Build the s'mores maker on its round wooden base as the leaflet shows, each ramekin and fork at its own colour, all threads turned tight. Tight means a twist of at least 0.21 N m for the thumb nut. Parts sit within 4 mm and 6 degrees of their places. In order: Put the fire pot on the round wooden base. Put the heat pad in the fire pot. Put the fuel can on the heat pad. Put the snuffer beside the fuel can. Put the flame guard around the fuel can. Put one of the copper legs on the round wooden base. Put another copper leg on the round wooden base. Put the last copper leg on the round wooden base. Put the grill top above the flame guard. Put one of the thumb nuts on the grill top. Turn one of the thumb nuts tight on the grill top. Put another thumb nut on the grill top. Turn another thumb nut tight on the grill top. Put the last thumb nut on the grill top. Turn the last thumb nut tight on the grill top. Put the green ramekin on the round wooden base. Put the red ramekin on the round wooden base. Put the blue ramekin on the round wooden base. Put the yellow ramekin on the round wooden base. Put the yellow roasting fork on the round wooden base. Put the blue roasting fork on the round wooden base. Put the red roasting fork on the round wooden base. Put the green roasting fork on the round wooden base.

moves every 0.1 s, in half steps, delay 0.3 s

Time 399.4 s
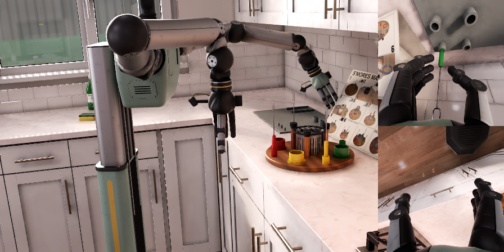C515 R523598564500600500516500599126t500425645i523574647m500574647r477574647e465517520 L658618750547588490515503599028t500523644i523478646m500478647r477478646e552534768

L516528496
L506516500
hold
hold
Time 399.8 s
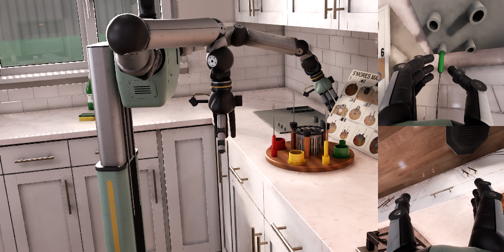C515 R523599564500600500516500599126t500425645i523574647m500574647r477574647e465517520 L662624750547588490515503599028t500523644i523478646m500478647r477478646e555538763

hold
L498498500500498500500
hold
Lt500498500i500503500m500503500r500503500
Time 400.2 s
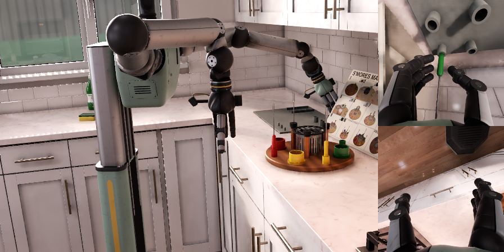C515 R523598564500600500516500599126t500425645i523574647m500574647r477574647e465517520 L662625750547588490515503599028t500523644i523478646m500478647r477478646e556540762

Lt500494500i500506500m500507500r500507500
Lt500491500i500509500m500510500r500510500
Lt500498500i500501500m500501500r500501500
Lt500489496i500506498m500506498r500505498
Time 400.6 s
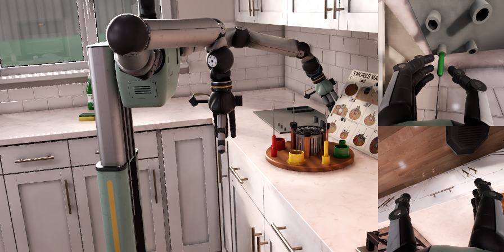C515 R523599564500600500516500599126t500425645i523574647m500574647r477574647e465517520 L663626750547588491514503599026t500522644i523479646m500479647r477479646e556540761

Lt500499500i500502500m500503500r500502500
Lt500497501i500503501m500504501r500504501
Lt500504502i500502501m500499501
Lt500494498i500502499m500503498r500502499
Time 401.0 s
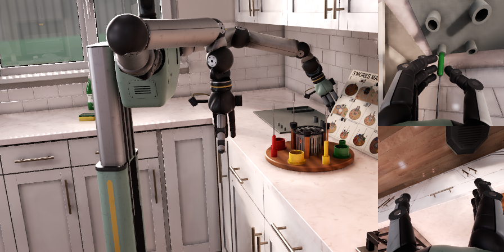C515 R523598564500600500516500599126t500425645i523574647m500574647r477574647e465517520 L662625750547588491514503599011t500514643i523485646m500485646r477485646e556540762

Lt500487494i500505497m500507496r500505497
Lt500485494i500507498m500509497r500507497
Lt500493497i500503499m500508498r500503499
Lt500496499i500501500m500510497
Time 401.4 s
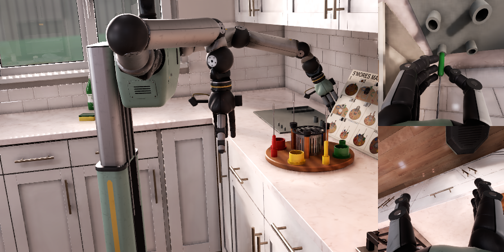C515 R523598564500600500516500599126t500425645i523574647m500574647r477574647e465517520 L662625750547588491514503599010t500514644i523488646m500487646r477489646e556540761

hold
Lt500497499i500499501m500510497r500499501
Lt500498499m500505498
Lt500499499i500501500m500499500r500501500
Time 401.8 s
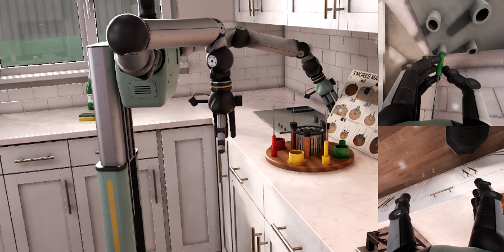C515 R523598564500600500516500599126t500425645i523574647m500574647r477574647e465517520 L663625750547588491514503599008t500511643i523492644m500485647r477493644e556540761

Lt500500499i500500499r500500499
Lm500499500
Lt500501500i500498500m500499500r500498500
Lt500501500m500499500
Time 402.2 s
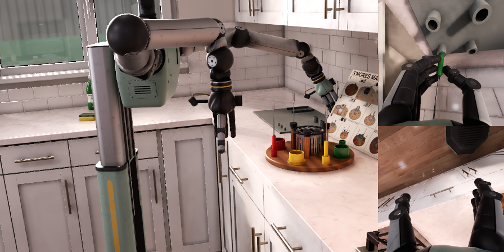C515 R523598564500600500516500599126t500425645i523574647m500574647r477574647e465517520 L663625750547588491514503599010t500512644i523492645m500484647r477492645e556540761

Lt500505500i500494500m500495499r500494500
Lt500509501i500490501m500493499r500489501
Lt500509502i500490502m500495500r500489502
Lt500507501i500492502r500492502
Lt500505501r500495501
hold
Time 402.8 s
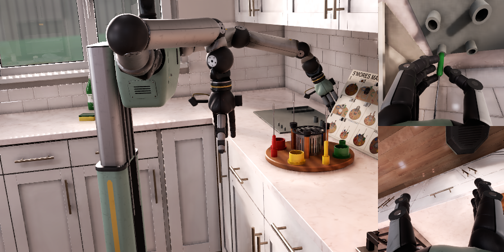C515 R523598564500600500516500599126t500425645i523574647m500574647r477574647e465517520 L663625750547588491514503599018t500516643i523486645m500480646r477487645e556540761

Li500498500
hold
hold
hold
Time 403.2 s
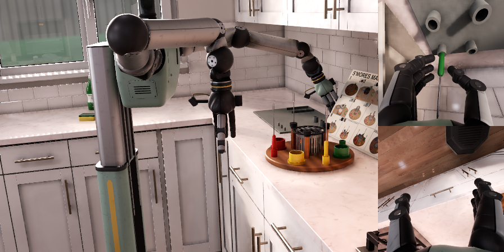C515 R523598564500600500516500599126t500425645i523574647m500574647r477574647e465517520 L663625750547588491514503599028t500523645i523479646m500477647r477479646e556540761

L496498499
L497498497
hold
hold
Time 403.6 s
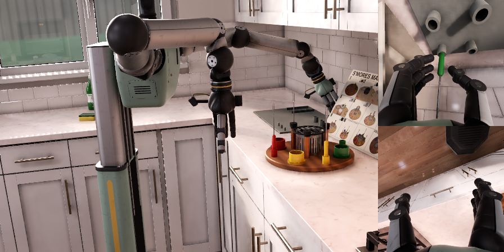C515 R523598564500600500516500599126t500425645i523574647m500574647r477574647e465517520 L663625750547588491514503599028t500523645i523478646m500477647r477478646e556540761

hold
L489482503
L480466505
L476460504
L479464503
